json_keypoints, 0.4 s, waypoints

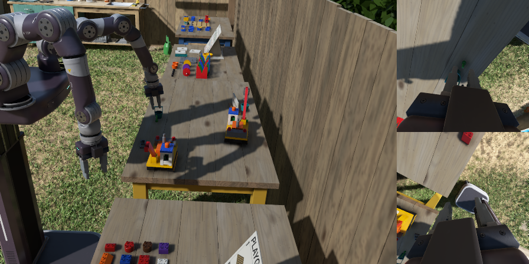R 343 -289 982, 0 1 -100, -75 -67 0, 56. L 466 472 905, 11 6 -99, -95 -30 -12, 26. Base. Camera 680 -1305 1677, 1 89 -46, 100 1 4
{"right": {"points": [343.1, -290.0, 1101.8, 371.2, -263.9, 981.9, 314.4, -314.5, 981.7]}, "left": {"points": [453.1, 465.0, 1023.9, 444.2, 465.4, 902.0, 487.6, 479.3, 907.5]}, "base": [0.0, 0.0, 0.000]}

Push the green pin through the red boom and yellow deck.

{"right": {"points": [343.7, -288.9, 1101.9, 371.6, -263.0, 981.9, 315.2, -313.3, 981.8]}, "left": {"points": [463.6, 495.8, 1000.7, 442.0, 490.5, 880.6, 486.8, 500.7, 880.9]}, "base": [0.1, 0.1, 0.000]}
